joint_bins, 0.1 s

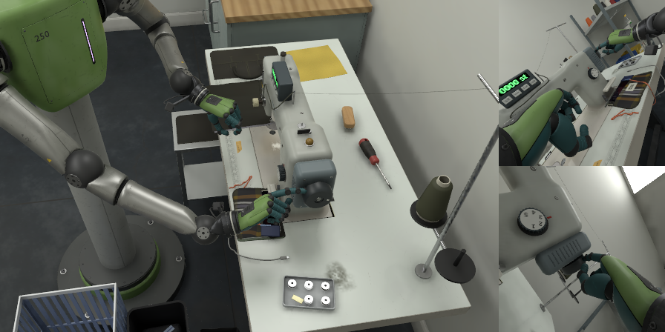R joints 44 -12 -20 29 142 -39 -160, 741 120 146, 79 50 -37, 7 52 85, 0, tips 32 78 95, 30 118 118, 6 40 64, -10 37 59, -22 37 55. L joints -28 38 -12 132 -28 -46 61, 411 277 109, 51 7 -86, -85 -10 -51, 12, tips 18 -28 107, 18 -66 108, 6 -44 74, -10 -40 66, -22 -39 59. Camera 1101 -517 1127, -42 53 -74, 78 63 1

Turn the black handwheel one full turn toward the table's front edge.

128 128 128 128 128 128 128 0 128 128 128 128 127 128 128 128 128 128 128 128 128 128 128 128 128 128 128 128 128 128 33 128 128 128 128 128 128 128 128 128 128 128 128 128 128 128
